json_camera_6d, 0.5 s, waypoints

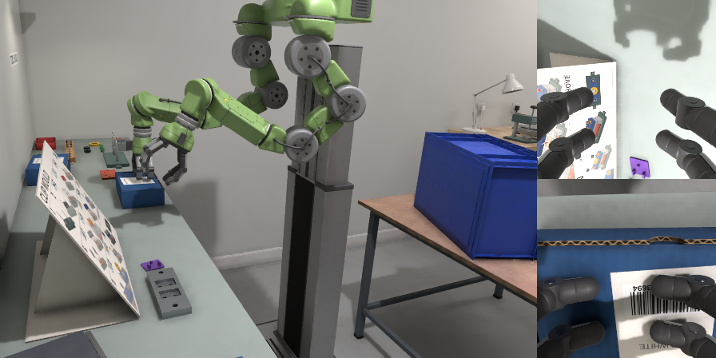R -435 -1 1466, -8 96 28, 42 29 -86, 33, tips 18 -25 130, 18 24 130, -18 24 130, -18 -25 130. L -305 -15 1164, -50 87 4, 76 41 50, 50, tips 19 33 147, 18 -33 147, -18 -33 147, -18 33 147. Base. Camera 505, 5 -95 -29
{"right": {"position": [-0.435, -0.001, 1.466], "rotation": [0.905, -0.048, 0.423, 0.418, 0.285, -0.862], "gripper": 0.033, "thumb": [0.018, -0.025, 0.130], "index": [0.018, 0.024, 0.130], "middle": [-0.018, 0.024, 0.130], "ring": [-0.018, -0.025, 0.130]}, "left": {"position": [-0.305, -0.015, 1.164], "rotation": [-0.420, -0.278, 0.864, 0.759, 0.415, 0.502], "gripper": 0.050, "thumb": [0.019, 0.033, 0.147], "index": [0.018, -0.033, 0.147], "middle": [-0.018, -0.033, 0.147], "ring": [-0.018, 0.033, 0.147]}, "base": [0.000, 0.000, 0.000]}

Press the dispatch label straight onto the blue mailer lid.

{"right": {"position": [-0.476, 0.000, 1.446], "rotation": [0.905, -0.053, 0.422, 0.418, 0.287, -0.862], "gripper": 0.034, "thumb": [0.018, -0.025, 0.130], "index": [0.018, 0.025, 0.131], "middle": [-0.018, 0.026, 0.131], "ring": [-0.018, -0.026, 0.131]}, "left": {"position": [-0.307, -0.014, 1.164], "rotation": [-0.420, -0.277, 0.864, 0.760, 0.414, 0.502], "gripper": 0.050, "thumb": [0.019, 0.033, 0.147], "index": [0.018, -0.033, 0.147], "middle": [-0.018, -0.033, 0.147], "ring": [-0.018, 0.033, 0.147]}, "base": [0.000, 0.000, 0.000]}
